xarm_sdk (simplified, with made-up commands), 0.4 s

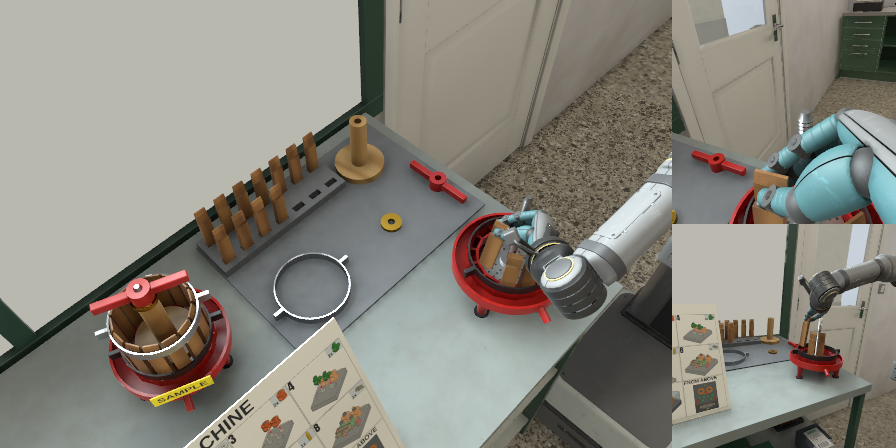R 463 -279 225, 7 -74 -67, -100 -9 0, 1, tips 13 31 105, 21 45 106, 5 45 106. Base. Camera 1015 -15 1024, -37 -46 -80, -73 68 -6
arm.set_servo_cartesian([463.3, -279.5, 224.6, -179.7, -48.0, -85.2])
arm.set_gripper_position(14)
arm.move_thumb(13.2, 31.2, 104.6)
arm.move_index(21.2, 44.9, 105.8)
arm.move_middle(5.5, 45.3, 105.8)
base.move(0.0, 0.0, 0.0)

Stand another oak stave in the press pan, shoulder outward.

arm.set_servo_cartesian([463.1, -273.6, 219.3, -182.7, -44.8, -86.8])
arm.set_gripper_position(0)
arm.move_thumb(14.6, 43.4, 100.5)
arm.move_index(18.7, 38.5, 103.3)
arm.move_middle(4.9, 39.2, 103.1)
base.move(0.0, 0.1, 0.0)
